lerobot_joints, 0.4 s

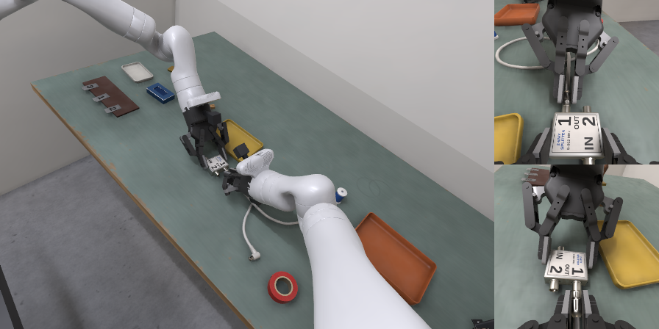R joints -3 68 -39 67 -20 35 99, 692 48 29, 12 75 -65, 99 -4 14, 11. L joints -18 71 -39 60 -14 60 102, 684 125 26, -4 -76 -65, -100 5 0, 54. Camera 313 -267 631, 54 40 -74, 75 -63 21
{"right_j1.pos": -3.3, "right_j2.pos": 67.8, "right_j3.pos": -38.8, "right_j4.pos": 67.3, "right_j5.pos": -20.4, "right_j6.pos": 34.5, "right_j7.pos": 99.0, "right_grip.pos": 13, "left_j1.pos": -18.1, "left_j2.pos": 70.7, "left_j3.pos": -39.3, "left_j4.pos": 59.7, "left_j5.pos": -14.4, "left_j6.pos": 60.2, "left_j7.pos": 102.0, "left_grip.pos": 63}

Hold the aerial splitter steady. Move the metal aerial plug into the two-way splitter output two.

{"right_j1.pos": -5.3, "right_j2.pos": 67.4, "right_j3.pos": -38.9, "right_j4.pos": 68.3, "right_j5.pos": -20.1, "right_j6.pos": 35.0, "right_j7.pos": 99.7, "right_grip.pos": 0, "left_j1.pos": -18.7, "left_j2.pos": 70.6, "left_j3.pos": -39.1, "left_j4.pos": 59.5, "left_j5.pos": -14.2, "left_j6.pos": 60.4, "left_j7.pos": 102.0, "left_grip.pos": 52}
